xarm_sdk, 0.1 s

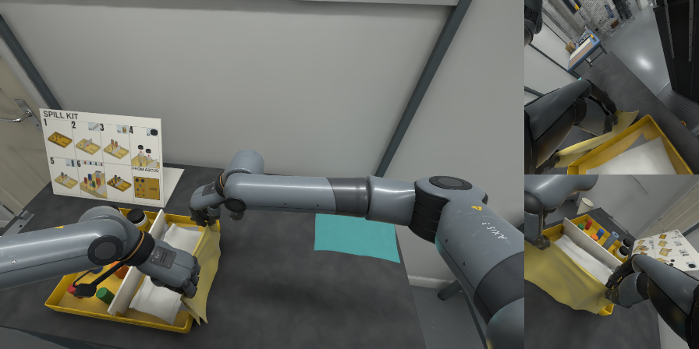R 517 103 137, 0 1 -100, 22 97 1, 0, tips 18 45 123, 25 60 123, 6 53 125, -13 53 121. L 346 152 134, 1 0 -100, 22 98 0, 0, tips 19 -45 120, 25 -60 123, 6 -43 122, -13 -48 121. Base. Head -5 46. Camera 130 -6 703, 69 -6 -72, -8 -100 0
right.set_servo_cartesian([516.5, 103.3, 136.6, 179.6, 0.1, 167.0])
right.set_gripper_position(0)
right.move_thumb(18.0, 44.5, 122.8)
right.move_index(24.7, 59.9, 123.3)
right.move_middle(5.6, 53.1, 125.1)
right.move_ring(-13.1, 53.0, 121.4)
left.set_servo_cartesian([346.3, 151.5, 133.9, 179.8, 0.3, 167.4])
left.set_gripper_position(0)
left.move_thumb(18.8, -45.3, 120.2)
left.move_index(24.7, -59.9, 123.3)
left.move_middle(5.6, -43.2, 122.3)
left.move_ring(-12.6, -47.7, 121.1)
base.move(0.0, 0.0, 0.0)
head.move(-4.7, 45.9)

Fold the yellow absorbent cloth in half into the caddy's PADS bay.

right.set_servo_cartesian([521.8, 128.1, 126.5, 179.4, 0.3, 167.0])
right.move_thumb(18.8, 57.5, 117.5)
right.move_index(24.3, 57.1, 122.5)
right.move_middle(5.6, 46.7, 122.3)
right.move_ring(-12.7, 53.1, 121.3)
left.set_servo_cartesian([351.4, 176.3, 123.7, 179.7, 0.2, 167.4])
left.move_thumb(19.9, -58.5, 113.4)
left.move_index(23.6, -50.8, 120.0)
left.move_middle(5.6, -40.7, 120.9)
left.move_ring(-12.7, -47.6, 121.2)
head.move(-4.8, 45.9)
